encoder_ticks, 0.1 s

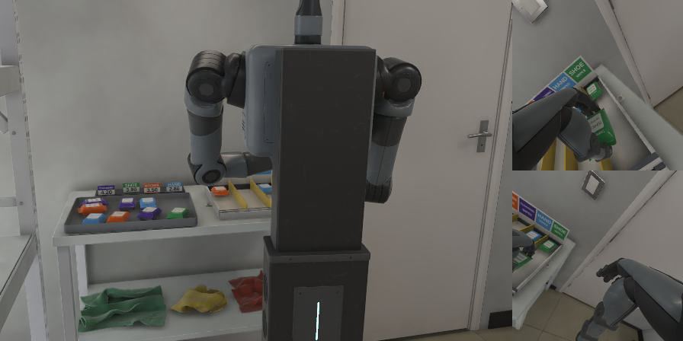R joints 9 -3 14 143 3 -114 -10, 424 -316 252, 0 0 -100, 100 0 0, 96, tips 17 -13 122, 29 106 123, 6 107 125, -18 107 121. L joints 30 10 -66 98 -5 -94 81, 478 -84 75, -1 0 -100, -99 -14 0, 55, tips 17 -11 124, 27 -83 125, 6 -83 124, -13 -41 65. Torso joints 759. Base. Camera -1057 232 511, 97 -10 -24, -10 -99 2
2147,2016,2205,3679,2082,745,1933,96,17,-13,122,29,106,123,6,107,125,-18,107,121,2393,2157,1301,3162,1987,978,2965,55,17,-11,124,27,-83,125,6,-83,124,-13,-41,65,759,0,0,2048

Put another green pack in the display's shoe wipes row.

2148,2016,2205,3679,2083,745,1934,96,17,-13,122,29,106,124,6,107,125,-18,107,121,2395,2141,1293,3135,1983,991,2976,53,17,-13,124,27,-82,125,6,-82,124,-13,-41,66,759,0,0,2048
